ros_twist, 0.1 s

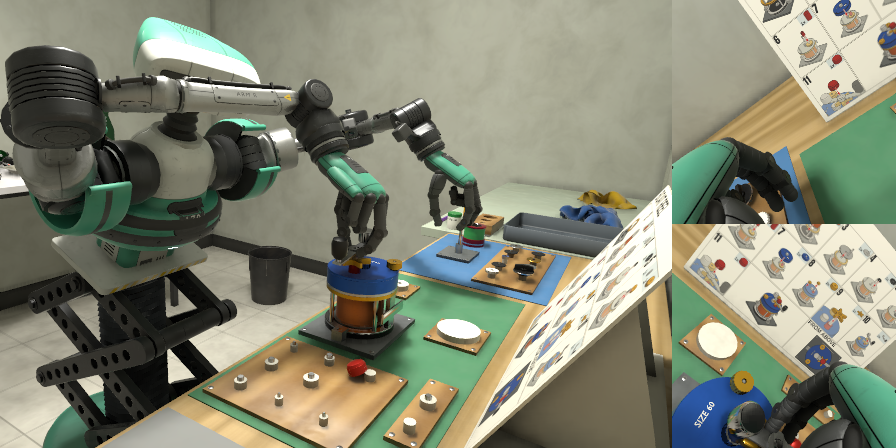R 589 -59 142, -4 -8 -100, 100 0 -4, 13, tips 17 32 125, 25 59 126, 7 61 126, -10 43 56, -22 42 51. L 637 235 131, 0 0 -100, -100 -9 0, 29, tips 15 -24 124, 24 -69 125, 6 -69 125, -10 -40 66, -22 -40 59. Base. Camera 923 -683 356, -49 83 -25, 85 52 5

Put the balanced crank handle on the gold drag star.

right_twist: {linear: {x: -0.001, y: 0.001, z: -0.032}, angular: {x: -0.11, y: 0.00, z: -0.12}}
right_gripper: {position: 0.000}
right_thumb: {thumb_x: 0.000, thumb_y: -0.021, thumb_z: 0.010}
right_index: {index_x: 0.005, index_y: 0.021, index_z: 0.016}
right_middle: {middle_x: -0.002, middle_y: 0.009, middle_z: 0.001}
right_ring: {ring_x: 0.000, ring_y: 0.000, ring_z: 0.000}
right_little: {little_x: 0.000, little_y: 0.000, little_z: 0.000}
left_twist: {linear: {x: 0.000, y: 0.000, z: 0.000}, angular: {x: 0.00, y: 0.00, z: 0.00}}
left_gripper: {position: 0.029}
left_thumb: {thumb_x: 0.000, thumb_y: 0.000, thumb_z: 0.000}
left_index: {index_x: 0.000, index_y: 0.000, index_z: 0.000}
left_middle: {middle_x: 0.000, middle_y: 0.000, middle_z: 0.000}
left_ring: {ring_x: 0.000, ring_y: 0.000, ring_z: 0.000}
left_little: {little_x: 0.000, little_y: 0.000, little_z: 0.000}
cmd_vel: {linear: {x: 0.000, y: 0.000}, angular: {z: 0.00}}
